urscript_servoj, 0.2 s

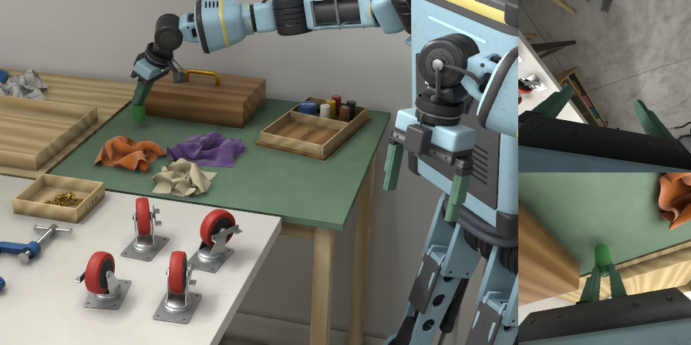R joints 65 65 -61 43 69 -55 31, 473 -768 943, 30 -34 -89, 77 63 2, 17. L joints 101 66 -76 123 93 -101 71, 374 312 1154, 14 3 -99, -24 97 -1, 110. Torso joints 520. Base. Camera 1066 1233 1748, -38 -81 -44, -91 42 1
servoj([1.1260, 1.1337, -1.0658, 0.7445, 1.2002, -0.9684, 0.5410]) # right
rq_move(216) # right
servoj([1.7623, 1.1489, -1.3285, 2.1415, 1.6312, -1.7616, 1.2329]) # left
rq_move(0) # left
set_torso([0.520])
set_base([0.000, 0.000, 0.0000])

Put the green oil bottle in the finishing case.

servoj([1.1507, 1.2275, -1.0481, 0.9084, 1.1805, -1.0641, 0.6048]) # right
rq_move(233) # right
servoj([1.7614, 1.1491, -1.3292, 2.1412, 1.6308, -1.7611, 1.2324]) # left
